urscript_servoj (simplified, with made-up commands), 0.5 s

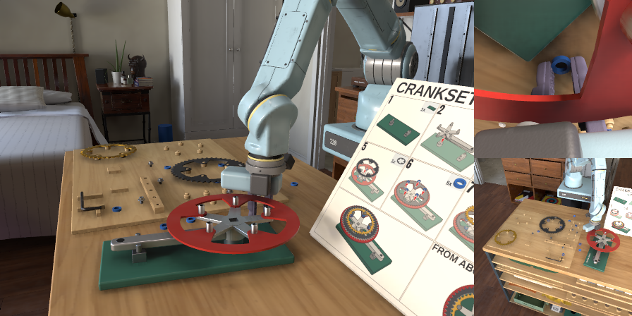R joints -31 54 -3 97 -3 33 -35, 537 260 843, 1 1 -100, 78 -63 0, 15. Torso joints 582. Base. Camera 822 866 1156, -34 -89 -29, -93 35 1
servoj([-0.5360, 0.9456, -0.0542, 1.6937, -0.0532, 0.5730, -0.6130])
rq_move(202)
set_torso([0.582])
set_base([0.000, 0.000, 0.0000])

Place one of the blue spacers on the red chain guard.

servoj([-0.5410, 0.8443, -0.0614, 1.7063, -0.0905, 0.6766, -0.6329])
rq_move(222)
set_base([0.000, 0.000, -0.0001])
